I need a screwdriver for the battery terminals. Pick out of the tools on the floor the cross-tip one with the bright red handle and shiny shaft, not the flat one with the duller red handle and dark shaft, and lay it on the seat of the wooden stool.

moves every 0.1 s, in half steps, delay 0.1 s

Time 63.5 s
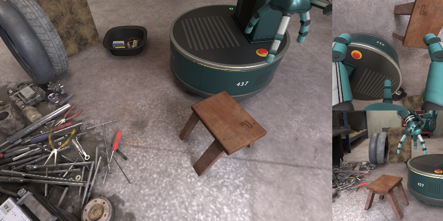C552 R574580371500600500401500489148t500416653i573542653m427542653e549549429

hold
R492502498499502502500t500506500i495497500m505497500
R480504497499506504500t500512500i490494500m510494500
R460508495498512506500t500511500i490494500m510494500
R440512492496518507500t500509500i491495500m509495500
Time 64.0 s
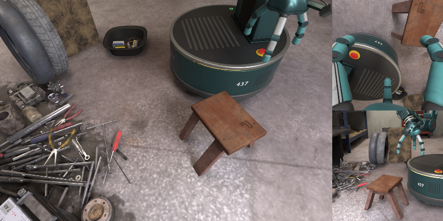C552 R571580371498600500400498492134t500424653i565538653m435538653e549549429

R420516489495524511500t500506500i491495500m509495500
R404520487494528515500t500505500i491495500m509495500
R396522485493530517500t500505500i491495500m509495500
R395522484491532516500t500507500i491495500m509495500
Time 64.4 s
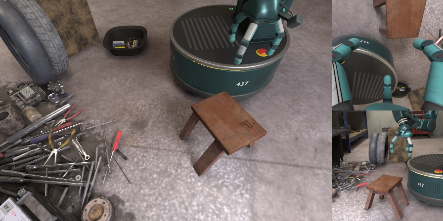C552 R550585368488599497402489514110t500434653i554531653m446531653e545550433

R395522484490532516500t500508500i491495500m509495500
R394522486490532516500t500508500i490494500m510494500
R394522486488532515500t500508500i492495500m508495500
R396522485488530515500t500508500i496498500m504498500
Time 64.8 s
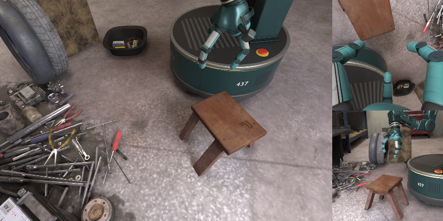C552 R530589364478597494408481535090t500442653i544525653m456525653e542551434

R395522484486530515500t500508500i497498500m503498500
R395522484486530515500t500508500
R395522484486530515500t500503500i493496499m507496499
R395522482484528514500t500511498i483490496m517490496
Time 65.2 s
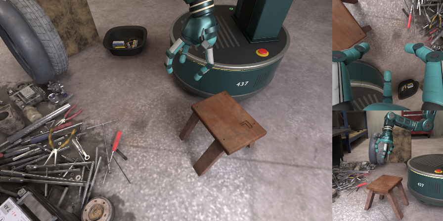C552 R504594360465593491423477559076t500452653i539523653m461523653e538550435

R395522484481528516500t500504499i497498499m503498499
R395522484481528516500t500500499i505503501m494503501
R395522484480528513500t500496501i510506502
R395522482478528513500
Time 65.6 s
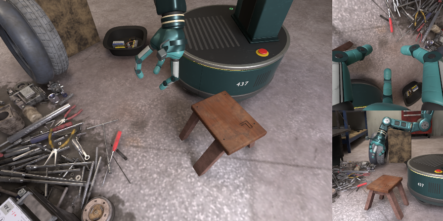C552 R484599357455589488437478574068t500456652i536521652m464521652e535550433

R403520484480526511500
R415516485483522510500
R435512489485516508500
R457508491490512508500
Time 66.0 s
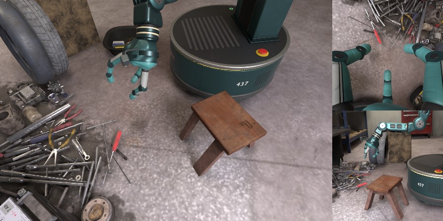C552 R464602354447583485453485587076t500454653i540523653m460523653e528548430

R477506494495506505500
hold
R498500499498500499500
hold
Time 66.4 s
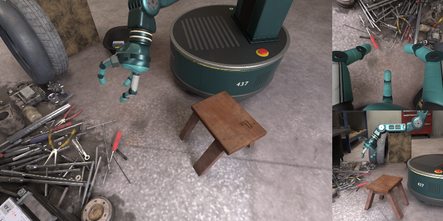C552 R459603353444581484457487589076t500454653i540523653m460523653e526547428

hold
R502504501
R502510501e502512501
R500522500e500524500
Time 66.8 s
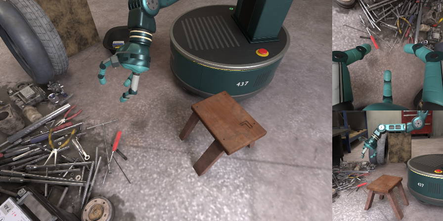C552 R459604353444581484457488589076t500454653i540523653m460523653e526547428

R500534500e500536500
R500542500e500540500
R500550500e500542500
R500552500e499542498
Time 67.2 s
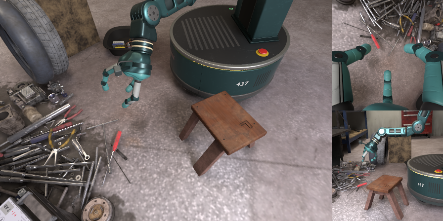C552 R459612353444581484456488589076t500454653i540523653m460523653e526553428

R500546500e500542500
R500542500e500542500
R500542500e500542500
R500540500e500542500
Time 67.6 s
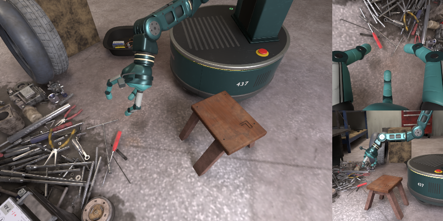C552 R459622353444581484456488589076t500454653i540523653m460523653e526562428

R500540500e500542500
R500542500e500542500
R500540500e500542500
R500540500e500542500
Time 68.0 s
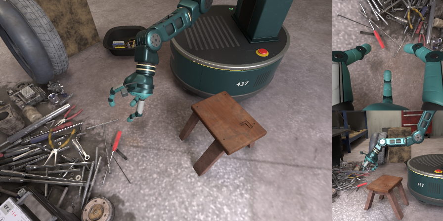C552 R459631353444581484456488589076t500454653i540523653m460523653e526571428

R500540500e500542500
R500542500e500542500
R500540500e500542500
R500540500e500542500
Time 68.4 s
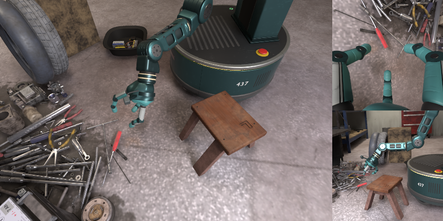C552 R459640353444581484456488589076t500454653i540523653m460523653e526580428

R500542500e500542500
R500542500e500542500
R500540500e500542500
R500534500e502542501
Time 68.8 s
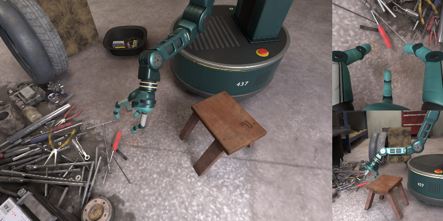C552 R459649353444581484456488589076t500454653i540523653m460523653e526589428

R500526500e501540502
R500514500e502524501
hold
hold
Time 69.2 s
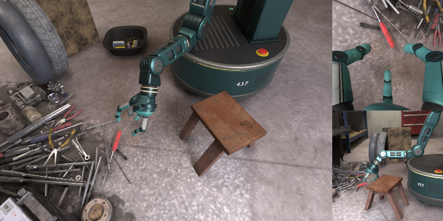C552 R460653353444581484456488589076t500454653i540523653m460523653e526597428

hold
hold
R492512498502502501500t500503500i498499500m502499500
R485526496504502501500t500508500i493496500m507496500
R473544491507504504500t500502499i497498499m503498499
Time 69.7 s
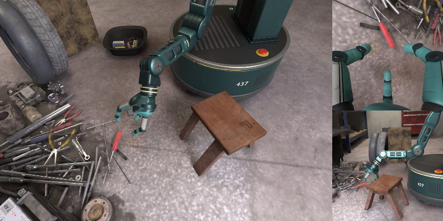C552 R458655353444581485457487589074t500455653i539523653m461523653e525596427

R464556488509506505500t500506499i491495498m509495498
R463556490507504504500t500504500i497498500m503498500
R469546494504502501500i497498501m504498501
R476538496t500501500i500500501m501500500
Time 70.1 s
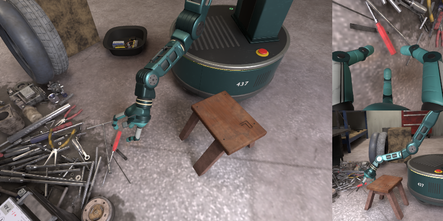C552 R451666351441580491460481590058t500462652i532519652m468519652e516589417

R480530497t500505499i492496498m508496498
R486520498500500500500t500502500i498499500m502499500
R491512502t500504500i496498500m503498500
Rt500501501i501501501m499501501
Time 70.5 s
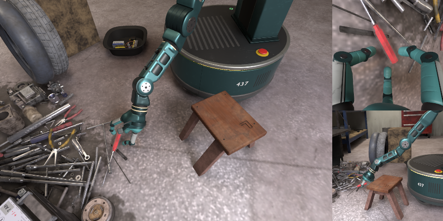C552 R447671350441580492461480590050t500465652i529516652m472516652e508581410

Rt500505499i494496498m506497498
Rt500501500i499499500m501499500
Rt500506500i494497500m505497500
Rt500510500i492495501m508495501
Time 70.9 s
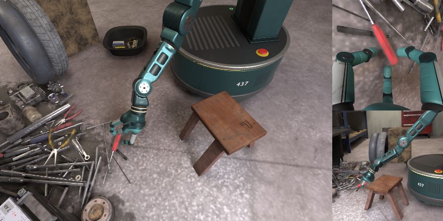C552 R447672350441580492461480590044t500469652i526515651m474515651e508580409

Rt500511501i491495501
Rt500505500i499500500m504498500
Rt500500499i496498497m502499498
Rt500503497i490494494m508496495
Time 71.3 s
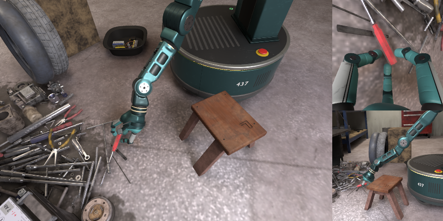C552 R447672350441580492461480590031t500479653i522513654m479512653e508580410

R500502500t500507495i485491492m513493493
Rt500507496
hold
Rt500502499
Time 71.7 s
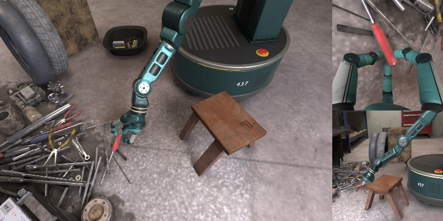C552 R447672350441580492461480590026t500483649i521512651m481511651e508580409

hold
hold
R500496500502500501500t500501500i486492493
R502490501504500499500
R502482507509500498500m512494494
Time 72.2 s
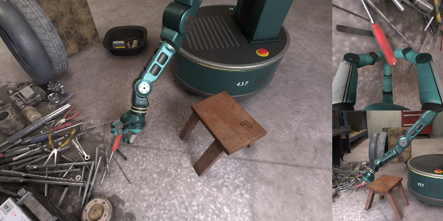C552 R447672350441581493461480590025t500483649i520512651m481511651e508580409

R504476518511500497500m512494494
R507472535513500497500i486493494m512494494
R509472550515500498500i486493494m512494494
R511470559517500498500i486493494m512494494
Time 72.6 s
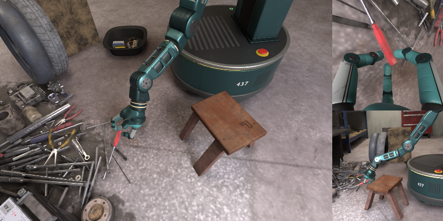C552 R449666357443582500460472587025t500483649i520512651m481511651e516589418

R511468561518500496500m512494494
R512468563518502496500m512494494
R513464559515502498500m512494494
R513444545506500500500m512494494
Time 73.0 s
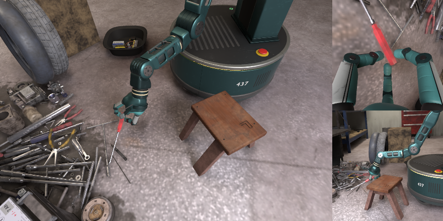C552 R451660370445583510460463584025t500483649i520512651m481511650e520594425

R513424528498500501500m511495494
R512416516491500502500m511495495
R510420509489500503500i486493493m511495495
R507438504491500504500i486493493m510495495
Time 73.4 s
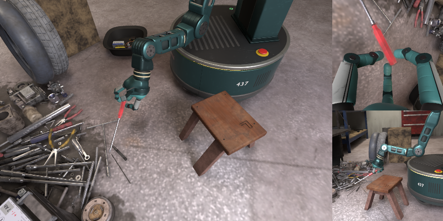C552 R454642376444582506460466585025t500482649i520512651m482511650e526598433

R505460503494500500500i486493493m510495496
R502480501m510495496
Rm510495496
Rm511495495
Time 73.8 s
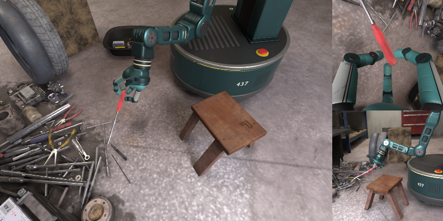C552 R455637376444583504460469586025t500482649i520512651m481511650e526598434

Rm511495495
R502496499m511495495
R511488497498498499500m511495495
R524478494495494495500m511495495
R544464489492488490500m511495495
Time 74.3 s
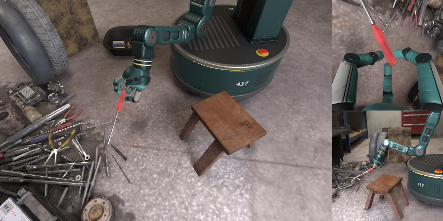C552 R456635376444583503459470586025t500482649i520512651m481511650e527599434

R562448486490482485500m511495495
R573438482488478482500m511495495
R580436480489478480500m511496495
R584440479489476478500m511496495
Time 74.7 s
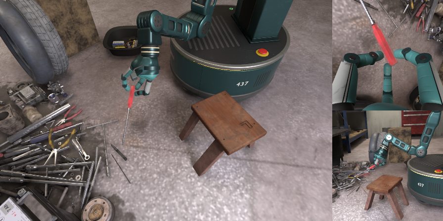C552 R468626373453588491447479582025t500482649i520512651m481511650e528599435

R585442477490476477500m511496495
R587448478490476475500m511496496
R587454478490476475500m511496496
R587464478491474473500m511496496
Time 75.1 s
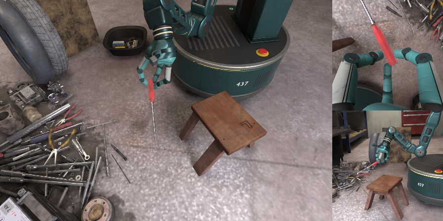C552 R487614368470593477431495572025t500482649i520512651m481511650e528598433

R587472476493474473500m511496495
R585480475495474472500m511496495
R585486477495476472500m511496495
R582494479496476470500m511496495
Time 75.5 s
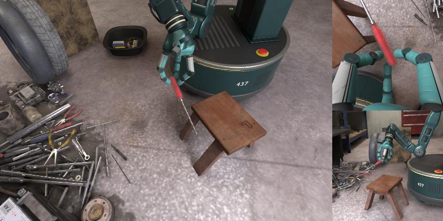C552 R506608363493595469419513558025t500482649i520512651m481511650e528598430

R582500479498476470500m511496495
R581506476497476472500m511496495
R577514477499476473500i486492493m511496495
R565530482500480475500m511496496
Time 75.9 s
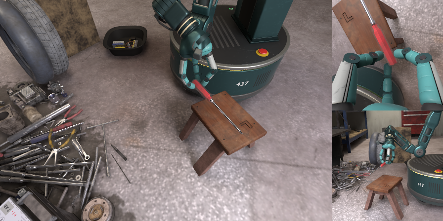C552 R527608358521593469415533541025t500482649i520512651m482511650e530598428

R547544486503486480500m511496496
R527556493507492489500m511496496
R509558496507498496500m511496495
R500546500504500499500m511496495
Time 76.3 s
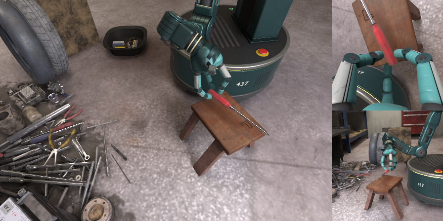C552 R536618356534591475416541534025t500482649i520512651m481511650e532598429

R498528499m511496495
R498514499m511496495
R499510502m511496495
Rm511496495
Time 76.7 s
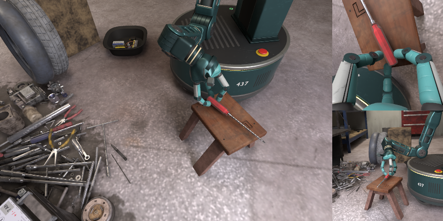C552 R536624356534591476416541535025t500482649i520512651m482511650e533599430

Rm511496495
Rm511496495
Rm511496495
Ri489494495m508497497
Rt500501500i496498499m503499499
Rt500499500i501500500m499500500
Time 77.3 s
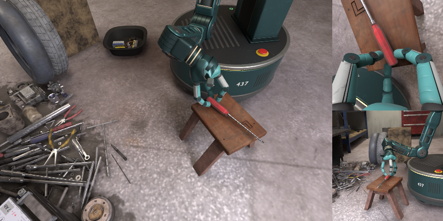C552 R536624356534591476416541535026t500482649i521512651m481511650e533599430

Rt500498500
Rt500497500i501501500m499501500
Rt500497500i501501500m498501500
Rt500494501i504502500m495503500
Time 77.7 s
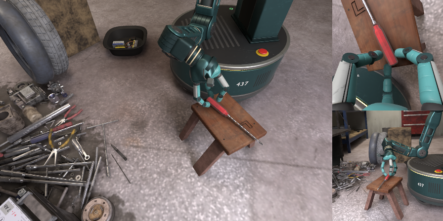C552 R536624356534591476416541535030t500480649i522513652m479512651e533599430

Rt500492502i505503500m494503501
Rt500492502
Rt500494502i502501501
R500500500m497502502
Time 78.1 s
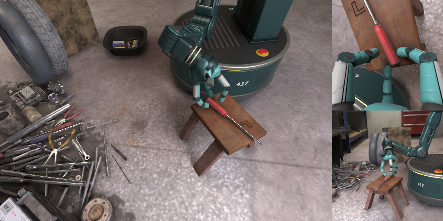C552 R536624356534591476416541535042t500472651i527516652m475514651e533599430

Rt500498501m496502502
R500500500
R500500500t500499500m495503502
R500498500t500499500
Rm495503502
